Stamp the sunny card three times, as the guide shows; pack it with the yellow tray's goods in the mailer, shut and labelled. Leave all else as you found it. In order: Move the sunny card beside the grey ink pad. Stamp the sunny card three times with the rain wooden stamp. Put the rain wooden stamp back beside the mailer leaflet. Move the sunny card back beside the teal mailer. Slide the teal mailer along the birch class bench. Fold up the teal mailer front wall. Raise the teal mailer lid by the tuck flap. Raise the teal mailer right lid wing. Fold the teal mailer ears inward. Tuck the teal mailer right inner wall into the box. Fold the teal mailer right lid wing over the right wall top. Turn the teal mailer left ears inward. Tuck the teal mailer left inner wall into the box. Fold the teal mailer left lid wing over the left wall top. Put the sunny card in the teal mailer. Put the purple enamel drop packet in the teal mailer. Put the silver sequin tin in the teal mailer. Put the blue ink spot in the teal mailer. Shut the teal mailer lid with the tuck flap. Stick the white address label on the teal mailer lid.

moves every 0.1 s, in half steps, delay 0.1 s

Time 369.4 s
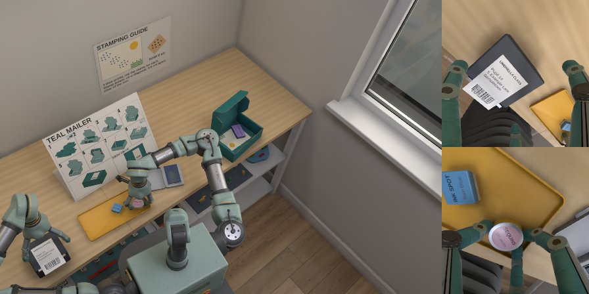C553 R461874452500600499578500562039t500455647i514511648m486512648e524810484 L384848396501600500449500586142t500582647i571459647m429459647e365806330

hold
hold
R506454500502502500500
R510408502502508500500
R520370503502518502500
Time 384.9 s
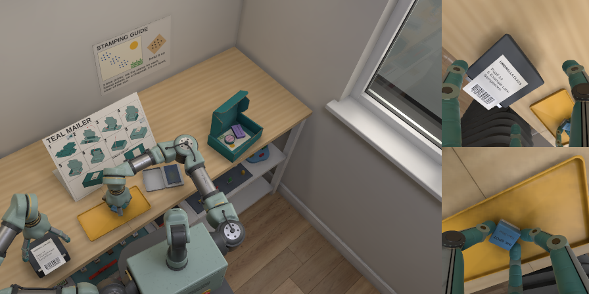C553 R441873442500600500595500470032t500460648i514509647m487508647e504813476 L384848396501600500449500586142t500582647i571459647m429459647e365806330

Rt500512499i499498500m500499499
Rt500512498i499496499
Ri499493499m499495498
R504498500500502500500i498490498m499492498
Ri497490497m500491497
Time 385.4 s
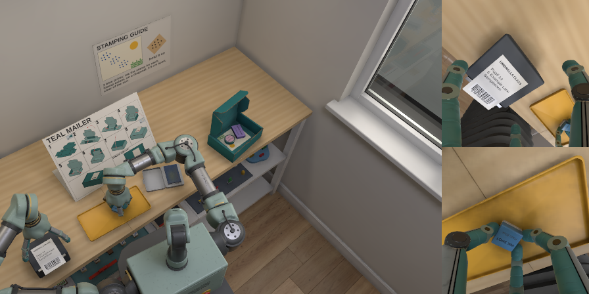C553 R441873443500600500595500470031t500464649i513511647m486510647e504813476 L384848396501600500449500586142t500582647i571459647m429459647e365806330

Ri496489496m501490498
hold
R504492500
R510454502
R520414505
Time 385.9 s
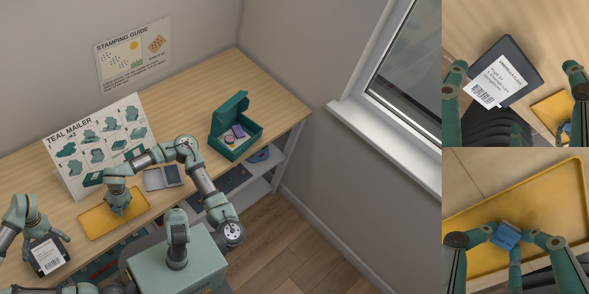C553 R442873443500600500595500469030t500462649i512509646m486507647e504813476 L384848396501600500449500586142t500582647i571459647m429459647e365806330

R546390510e544434504
R573394517e566440512
R597408523
R607418526
R611424528
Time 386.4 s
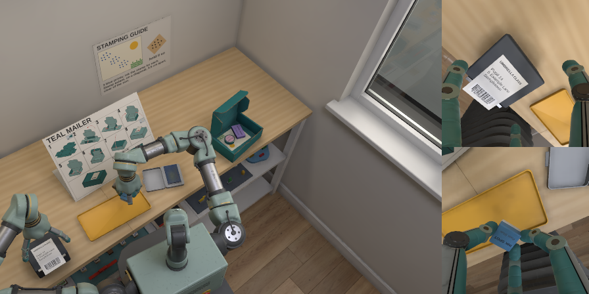C553 R454852446499600500595501469030t500462649i512508646m486507647e515801478 L384848396501600500449500586142t500582647i571459647m429459647e365806330

R609424528
R609424528
R609424526
R611426528
R613430530500502500500
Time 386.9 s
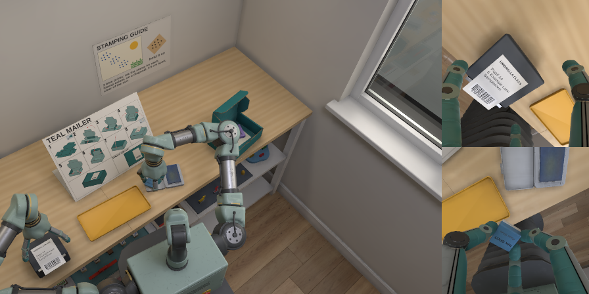C553 R478836453499600500595501469030t500462649i512508646m486507647e539791480 L384848396501600500449500586142t500582647i571459647m429459647e365806330

R613436538500510500500
R614444546502516500500
R614456554502526500500
R614466560502534502500
R613478568502542502500
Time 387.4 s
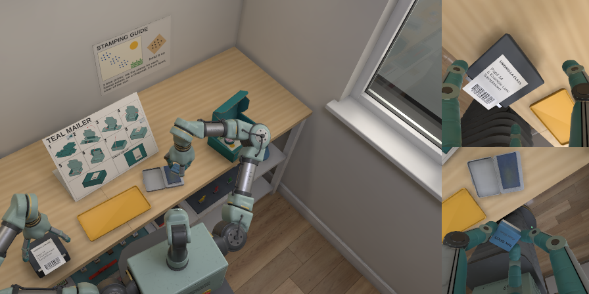C553 R502824463499600501591502459030t500462649i512508646m486507647e566786475 L384848396501600500449500586142t500582647i571459647m429459647e365806330

R611486574502548504500
R609494578502552504500
R607498580502556504500
R607498580502556504500
R605498580502556504500
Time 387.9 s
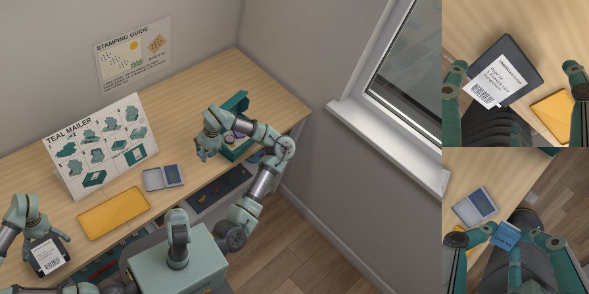C553 R525822480495600502569505428030t500462649i512508646m486507647e590791468 L384848396501600500449500586142t500582647i571459647m429459647e365806330

R607498580502556504500
R605498582502556504500
R607498582502558506500
R605498582502558506500
R607498582502556506500
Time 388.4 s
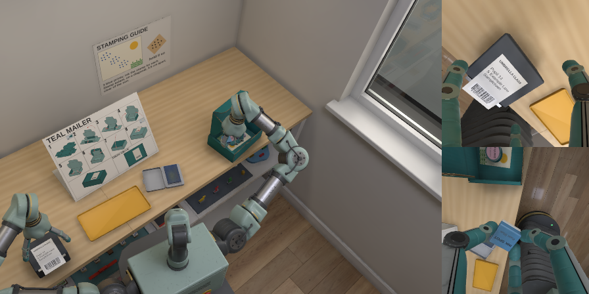C553 R550822500492600505529508405030t500462649i512508646m486507647e605798461 L384848396501600500449500586142t500582647i571459647m429459647e365806330

R603500582500556506500
R597508589500552506500
R587520593500550504500
R568538600500540504500
R548554604500532502500
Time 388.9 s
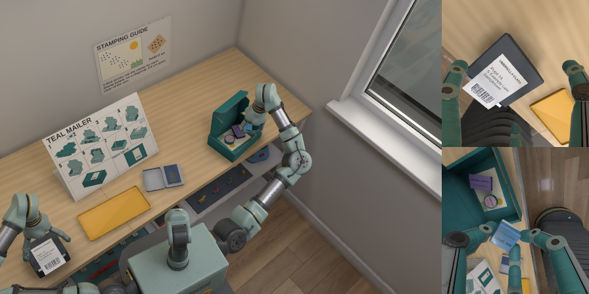C553 R569824518489599508494507400030t500462649i512508646m486507647e607801460 L384848396501600500449500586142t500582647i571459647m429459647e365806330

R520570603502520502500
R500580602502512500500
R485586597
R479584589
R482560563
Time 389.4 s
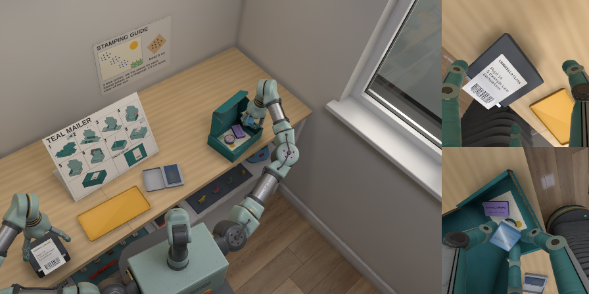C553 R572841540489599508481506402030t500462649i512508646m486507647e597805469 L384848396500600500449500586142t500582647i571459647m429459647e365806330

hold
hold
hold
hold
hold
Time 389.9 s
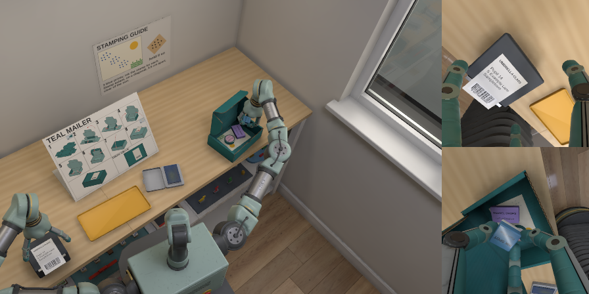C553 R571847546489599509481507402030t500462649i512508646m486507647e591807474 L384848396500600500449500586142t500582647i571459647m429459647e365806330

hold
R496498498
hold
R496496496
hold
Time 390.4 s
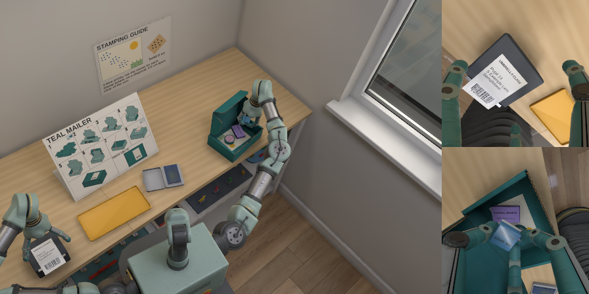C553 R570847546489599509481507402030t500462649i512508646m486507647e591807474 L384848396501600500449500586142t500582647i571459647m429459647e365806330

hold
hold
R490522508
R481546519
R473564523
R475560521
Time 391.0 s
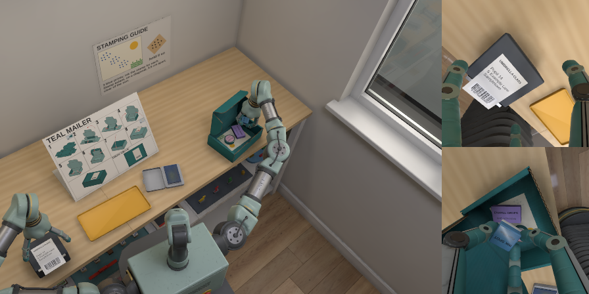C553 R569850547489599509481507402030t500462649i512508646m486507647e590809475 L384848396500600500449500586142t500582647i571459647m429459647e365806330

R482554513
R490548504
R496544498
R500542498
R502534498
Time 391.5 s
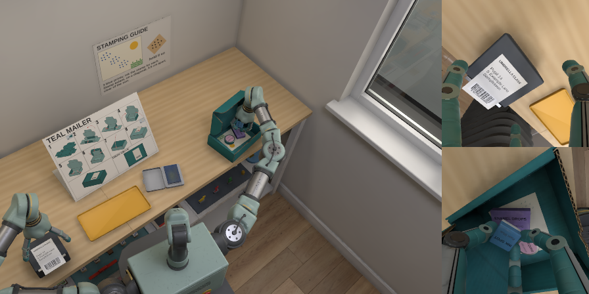C553 R565863550489599509481507402030t500462649i512508646m486507647e588815477 L384848396501600500449500586142t500582647i571459647m429459647e365806330

R502526498
hold
hold
hold
hold
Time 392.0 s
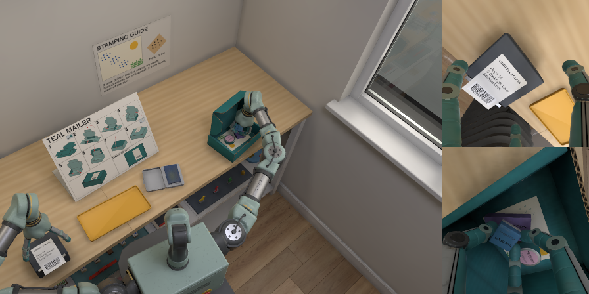C553 R565869551489599509481507402030t500462649i512508646m486507647e589818477 L384848396501600500449500586142t500582647i571459647m429459647e365806330

hold
R500498496
hold
R502496496
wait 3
Rt500491500i504502500m496503500
Rt500485500m496502499
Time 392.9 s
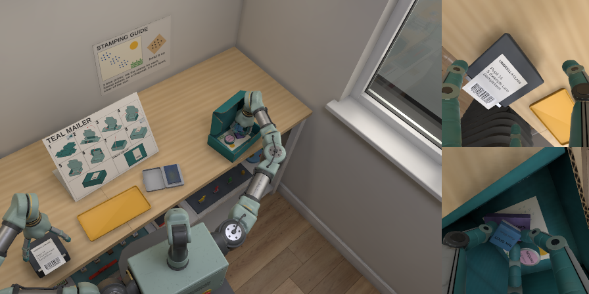C553 R565869550489599509481507402030t500462649i512508646m486507647e590818477 L384848396500600500449500586142t500582647i571459647m429459647e365806330

Rt500483500i504502499
Rt500485499i505503500m497502500
Rt500492498i503501501m499502501
Rt500499498m500501501
Rt500503499
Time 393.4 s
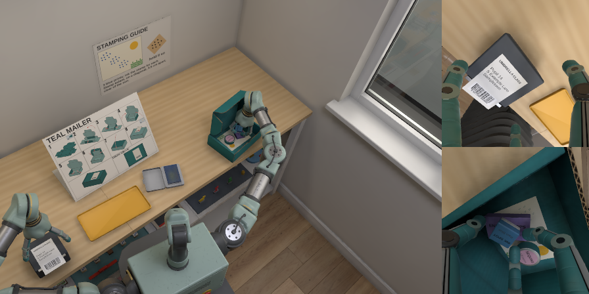C553 R565869550489599509481507402051t500442649i517511646m481510646e590818477 L384848396500600500449500586142t500582647i571459647m429459647e365806330

Rt500504499
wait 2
R500478494 L506486502500494502500t500492500i493505500m508504500
R500458492 L512472506502486502500t500488500i489506500m511506500
R502434492 L516460509502482504500
R506420490 L516460509502480504500t500492499i492504499m509505499
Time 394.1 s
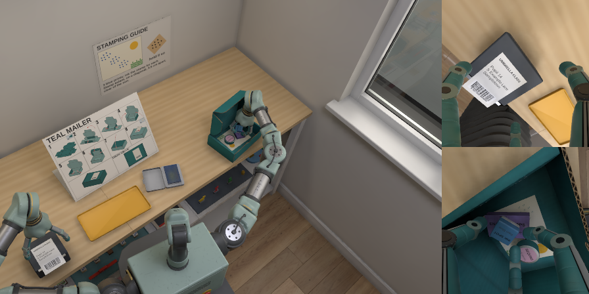C553 R565866550489599509481507402048t500446647i518511647m482510647e590817477 L385846397500600500446500584133t500575647i565463648m436463647e365805331

R519408479 L516460509502480504500t500494499i492505499m509505499
R533400467 L518460511502480504500t500495500i491505500m510505500
R541390463 L520462513502482502500t500494500i491506500m510506500
R539384461500496498500 L525464515502482502500t500493500i490506500m511506500
R522388449500484496500 L525468517502482504500t500492500i491506500m510506500
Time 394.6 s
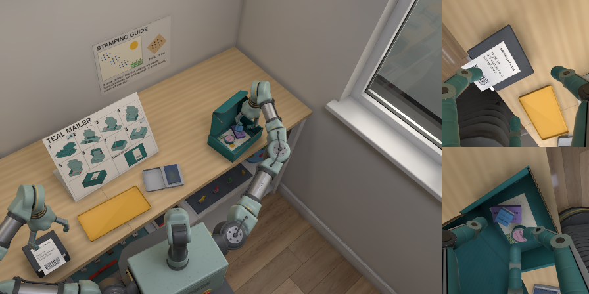C553 R570847546489599509481507402048t500446647i518511647m482510647e592808474 L389838400497600501434497575106t500564647i552470647m449471647e367800336

R501398430500472492500 L527468517502482504500t500492500i490506500m510506500
R473424409498458490500 L525468517502482504500t500492500i490506500m510506500
R452450398498448488500 L527468517502482502500t500492500i490506500m510506500
R436476390496442488500 L527468517504482502500t500492500i490506500m505503500
R428490391496440490500 L527468517502482502500t500489500i495503500m504502500
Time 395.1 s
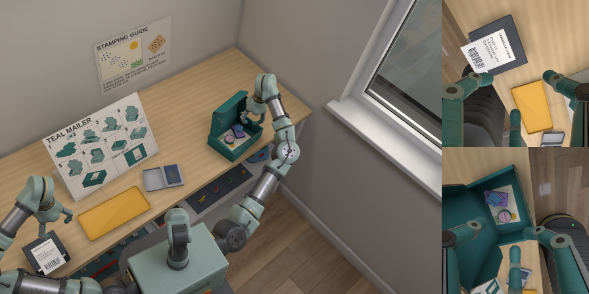C553 R570827531492599507503508400048t500446647i518511647m482510647e597798466 L394831404494600502425494565075t500552647i538479647m464479647e369794342

R424500391494444490500 L527468517504482504500t500488500i495502500m504502500
R420506393494448492500 L527468517502480504500t500489500m503502500
R418512395494454492500 L527468515504480504500t500493498i488507496m511507497
R416518397494460496500 L527468515502482502500t500497500i499501500m501501500
R414526401496470496500 L527468515504482502500t500498500
